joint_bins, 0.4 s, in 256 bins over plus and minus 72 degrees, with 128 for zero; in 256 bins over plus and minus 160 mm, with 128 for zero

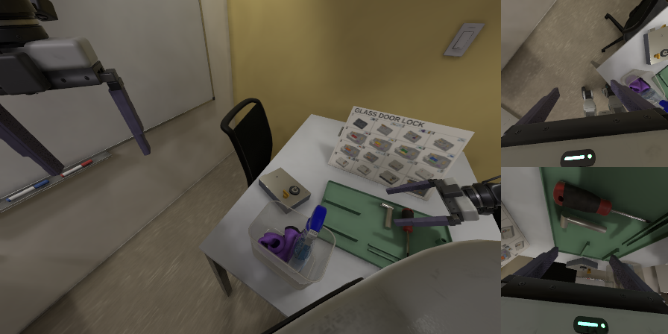R joints 22 95 -90 52 14 77 44, 262 -634 93, 53 53 -66, -72 70 -1, 128. L joints 128 25 -105 83 -57 97 -125, 465 121 407, 0 0 -100, 0 -100 0, 128. Torso joints 373. Base. Head -23 43. Camera 146 -32 597, 67 -29 -68, -39 -92 0

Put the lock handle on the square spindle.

113 112 106 105 178 143 120 255 128 128 128 128 128 128 128 255 128 128 128 128 128 128
